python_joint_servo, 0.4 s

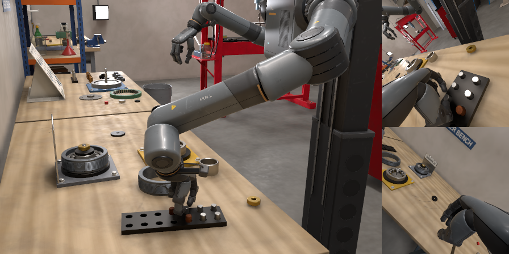R joints -34 48 46 134 79 -80 -15, 356 -467 267, 0 -1 -100, 95 33 0, 17, tips 17 30 124, 25 63 125, 6 63 125, -13 40 67. L joints 40 68 -64 83 118 -70 -106, 461 325 18, 0 -1 -100, 41 91 0, 9, tips 17 -29 108, 26 -64 109, 6 -44 75, -13 -40 67. Torso joints 784. Camera 574 1158 492, -15 -94 -30, -99 15 0
right.servo_j([-0.602, 0.846, 0.797, 2.337, 1.385, -1.389, -0.259])
right.gripper.move(0.017)
right.move_thumb(0.017, 0.030, 0.124)
right.move_index(0.025, 0.063, 0.125)
right.move_middle(0.006, 0.063, 0.125)
right.move_ring(-0.013, 0.040, 0.067)
left.servo_j([0.698, 1.181, -1.117, 1.455, 2.060, -1.217, -1.858])
left.gripper.move(0.009)
left.move_thumb(0.017, -0.029, 0.108)
left.move_index(0.026, -0.064, 0.109)
left.move_middle(0.006, -0.044, 0.075)
left.move_ring(-0.013, -0.040, 0.067)
torso.move(0.784)

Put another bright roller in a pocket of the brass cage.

right.move_thumb(0.018, 0.030, 0.124)
left.servo_j([0.698, 1.182, -1.117, 1.457, 2.060, -1.217, -1.858])
left.gripper.move(0.001)
left.move_thumb(0.017, -0.031, 0.108)
left.move_index(0.025, -0.055, 0.109)
left.move_ring(-0.013, -0.041, 0.066)
